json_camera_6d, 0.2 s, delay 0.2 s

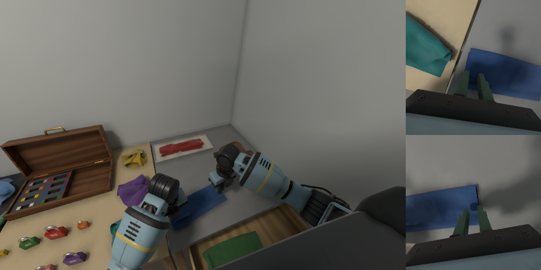R 75 241 677, -9 78 62, 84 -27 46, 20. L -112 307 590, 1 73 68, 85 -37 38, 20. Base. Head -17 37. Camera 1456, 0 -80 -60
{"right": {"position": [0.075, 0.241, 0.677], "rotation": [-0.529, -0.560, 0.637, 0.844, -0.270, 0.463], "gripper": 0.020}, "left": {"position": [-0.112, 0.307, 0.590], "rotation": [-0.526, -0.577, 0.625, 0.850, -0.367, 0.377], "gripper": 0.020}, "base": [0.000, 0.000, 0.000], "head": [-0.300, 0.650]}

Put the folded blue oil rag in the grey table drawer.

{"right": {"position": [0.073, 0.234, 0.682], "rotation": [-0.527, -0.571, 0.629, 0.842, -0.253, 0.476], "gripper": 0.020}, "left": {"position": [-0.117, 0.304, 0.591], "rotation": [-0.527, -0.584, 0.618, 0.849, -0.381, 0.365], "gripper": 0.020}, "base": [0.000, 0.000, 0.000], "head": [-0.301, 0.649]}
